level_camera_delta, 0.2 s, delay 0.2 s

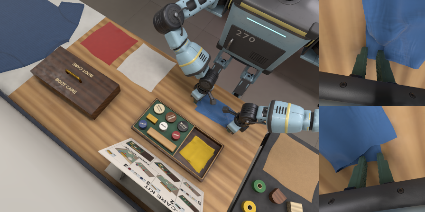R 265 956 481, 0 100 0, -78 0 -62, 20. L 424 956 321, 2 100 1, 77 -2 64, 17. Base. Camera 969, 5 91 42, 100 -6 0

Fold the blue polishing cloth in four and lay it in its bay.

R499503500501500500496 L501503500500500500496 B500500500
